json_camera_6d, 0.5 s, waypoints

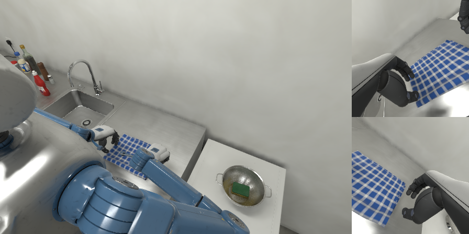R -117 260 1113, -2 67 74, 45 -66 61, 45, tips 21 33 176, 33 99 178, 9 99 178, -14 57 94, -31 55 85. L -392 177 1180, -2 68 73, -44 65 -62, 45, tips 22 -34 176, 34 -99 178, 9 -100 178, -14 -57 94, -30 -55 85. Camera 1149, 3 -69 -72
{"right": {"position": [-0.117, 0.260, 1.113], "rotation": [-0.894, -0.343, 0.287, 0.447, -0.657, 0.607], "gripper": 0.045, "thumb": [0.021, 0.033, 0.176], "index": [0.033, 0.099, 0.178], "middle": [0.009, 0.099, 0.178], "ring": [-0.014, 0.057, 0.094], "little": [-0.031, 0.055, 0.085]}, "left": {"position": [-0.392, 0.177, 1.180], "rotation": [0.896, 0.337, -0.289, -0.443, 0.652, -0.615], "gripper": 0.045, "thumb": [0.022, -0.034, 0.176], "index": [0.034, -0.099, 0.178], "middle": [0.009, -0.100, 0.178], "ring": [-0.014, -0.057, 0.094], "little": [-0.030, -0.055, 0.085]}}

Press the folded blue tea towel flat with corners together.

{"right": {"position": [-0.030, 0.220, 1.149], "rotation": [-0.893, -0.346, 0.287, 0.449, -0.661, 0.602], "gripper": 0.045, "thumb": [0.022, 0.034, 0.176], "index": [0.034, 0.099, 0.178], "middle": [0.009, 0.100, 0.178], "ring": [-0.014, 0.057, 0.094], "little": [-0.030, 0.055, 0.085]}, "left": {"position": [-0.340, 0.125, 1.221], "rotation": [0.896, 0.338, -0.289, -0.444, 0.652, -0.614], "gripper": 0.045, "thumb": [0.021, -0.033, 0.177], "index": [0.034, -0.100, 0.178], "middle": [0.009, -0.100, 0.178], "ring": [-0.014, -0.057, 0.094], "little": [-0.030, -0.055, 0.084]}}
